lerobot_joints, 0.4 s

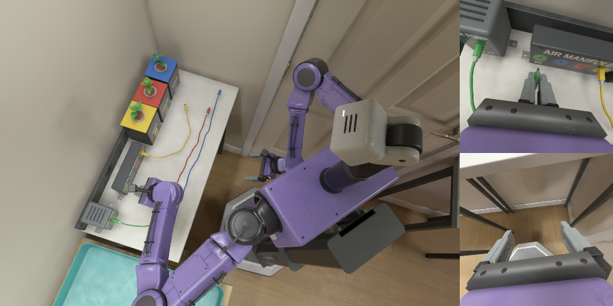R joints 99 -10 33 133 -17 80 113, 263 27 818, 47 48 -74, 72 -70 0, 94. L joints 87 106 62 138 1 78 73, 377 461 906, 47 43 -77, 67 -74 0, 12. Torso joints 794. Base. Camera 70 362 1967, 24 -24 -94, -52 -85 8
{"right_j1.pos": 99.4, "right_j2.pos": -9.7, "right_j3.pos": 32.8, "right_j4.pos": 132.6, "right_j5.pos": -17.5, "right_j6.pos": 79.6, "right_j7.pos": 113.4, "right_grip.pos": 100, "left_j1.pos": 87.2, "left_j2.pos": 106.3, "left_j3.pos": 61.5, "left_j4.pos": 137.9, "left_j5.pos": 1.4, "left_j6.pos": 78.5, "left_j7.pos": 72.7, "left_grip.pos": 12, "t1.pos": 793.7, "forward.pos": 0.0, "left.pos": 0.0, "turn_left.pos": 0.0}

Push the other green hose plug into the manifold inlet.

{"right_j1.pos": 99.4, "right_j2.pos": -9.7, "right_j3.pos": 32.8, "right_j4.pos": 132.6, "right_j5.pos": -17.5, "right_j6.pos": 79.6, "right_j7.pos": 113.4, "right_grip.pos": 100, "left_j1.pos": 88.3, "left_j2.pos": 104.7, "left_j3.pos": 62.2, "left_j4.pos": 135.1, "left_j5.pos": 4.5, "left_j6.pos": 77.8, "left_j7.pos": 71.5, "left_grip.pos": 0, "t1.pos": 793.7, "forward.pos": 0.1, "left.pos": 0.0, "turn_left.pos": 0.0}
